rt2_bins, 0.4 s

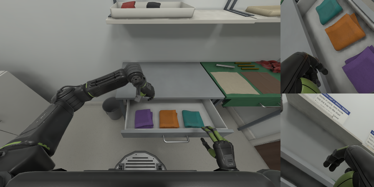R 241 -321 789, 85 7 -52, 52 3 86, 54, tips 15 13 125, 23 83 125, 6 82 125, -10 40 65, -22 39 59. L 431 -19 832, 16 30 -94, -14 95 28, 40, tips 15 -9 125, 15 -85 126, 6 -43 74, -10 -40 66, -22 -39 60. Base. Head 0 50. Camera 99 -2 1280, 64 0 -77, 0 -100 0

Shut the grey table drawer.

0 102 157 109 130 112 121 139 128 133 127 128 125 128 128 126 128 128 128 128 129 128 127 130 154 136 103 135 151 121 128 132 128 128 124 128 128 128 128 128 128 128 128 128 128 128 128 128 128 128
